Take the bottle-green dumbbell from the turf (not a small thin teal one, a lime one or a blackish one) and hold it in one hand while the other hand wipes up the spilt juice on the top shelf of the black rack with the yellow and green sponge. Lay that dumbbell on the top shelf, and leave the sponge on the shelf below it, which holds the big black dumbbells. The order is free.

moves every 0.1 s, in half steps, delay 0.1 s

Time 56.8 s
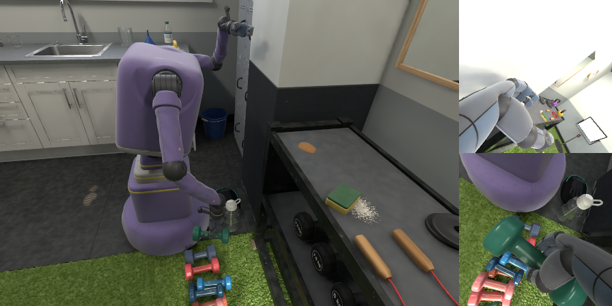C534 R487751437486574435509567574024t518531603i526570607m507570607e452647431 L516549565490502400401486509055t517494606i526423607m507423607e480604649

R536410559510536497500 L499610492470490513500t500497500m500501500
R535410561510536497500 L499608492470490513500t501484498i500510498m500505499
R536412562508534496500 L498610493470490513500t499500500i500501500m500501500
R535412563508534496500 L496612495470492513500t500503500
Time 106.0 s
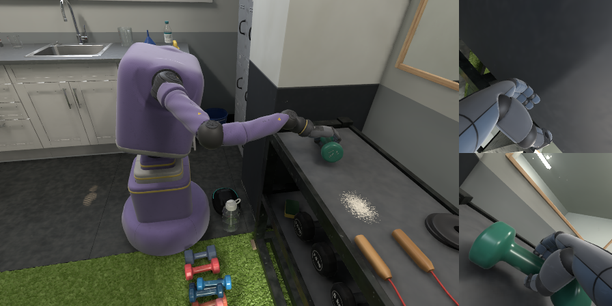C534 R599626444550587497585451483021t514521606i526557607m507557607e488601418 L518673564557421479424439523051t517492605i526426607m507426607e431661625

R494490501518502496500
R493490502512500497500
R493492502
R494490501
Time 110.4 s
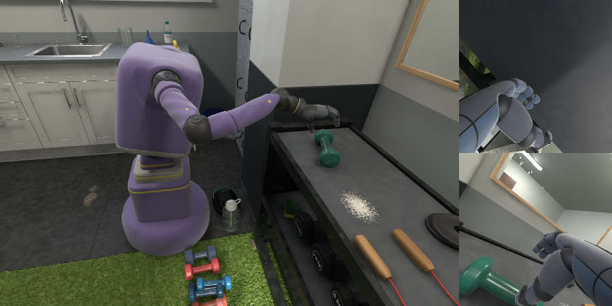C534 R587602443551586505584451479070t517497605i526583606m507583606e479594411 L518673564557421479424439523051t517492605i526426607m507426607e431661625

R490472500
hold
hold
hold
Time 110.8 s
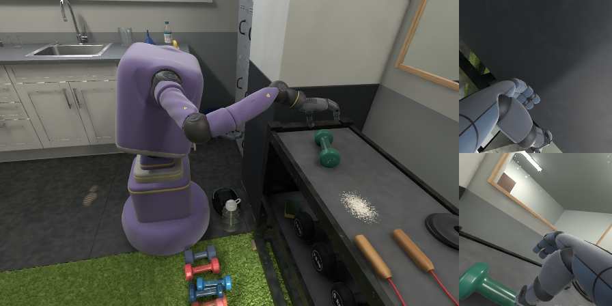C534 R586597442551586505584451479070t517497605i526583606m507583606e479592411 L518673564557421479424439523051t517492605i526426607m507426607e431661625

hold
hold
R499500502
hold
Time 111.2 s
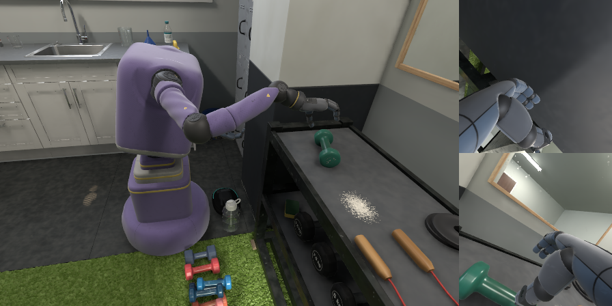C534 R586597442551586505584451479070t517497605i526583606m507583606e479592411 L518673564557421479424439523051t517492605i526426607m507426607e431661625

R499500502
hold
hold
hold
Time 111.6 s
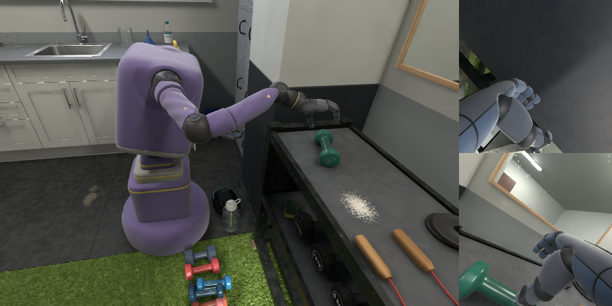C534 R586598442551586505584451479070t517497605i526583606m507583606e479592411 L518673564557421479424439523051t517492605i526426607m507426607e431661625

hold
hold
hold
hold
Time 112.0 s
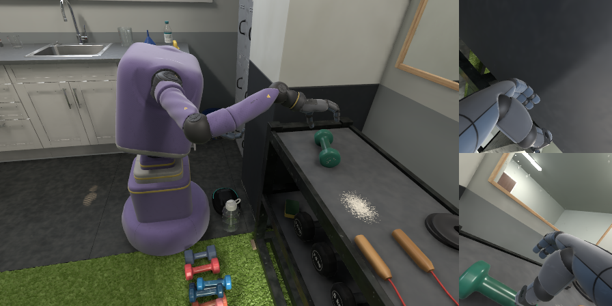C534 R586598442551586505584451479070t517497605i526583606m507583606e479592411 L518673564557421479424439523051t517492605i526426607m507426607e431661625

hold
hold
hold
hold
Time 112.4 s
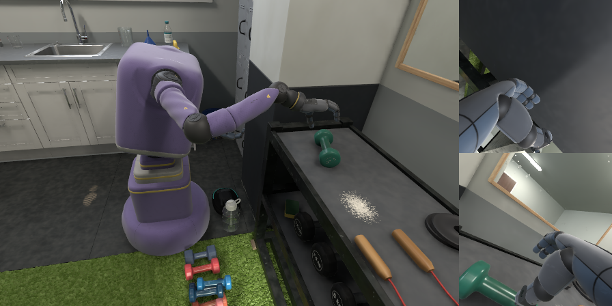C534 R586598442551586505584451479070t517497605i526583606m507583606e479592411 L518673564557421479424439523051t517492605i526426607m507426607e431661625

hold
hold
hold
hold
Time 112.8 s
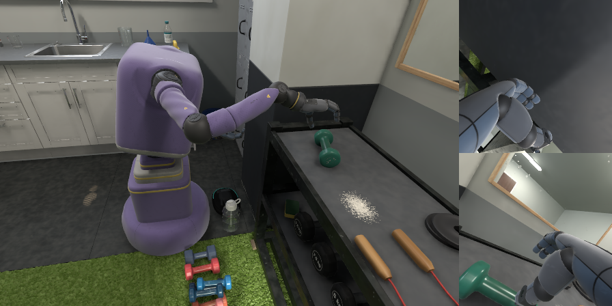C534 R586598442551586505584451479070t517497605i526583606m507583606e479592411 L518673564557421479424439523051t517492605i526426607m507426607e431661625

hold
hold
hold
hold
hold
hold
hold
hold
hold
hold
hold
hold
hold
hold
hold
hold
hold
hold
hold
hold
hold
hold
hold
hold
R496496502
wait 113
done
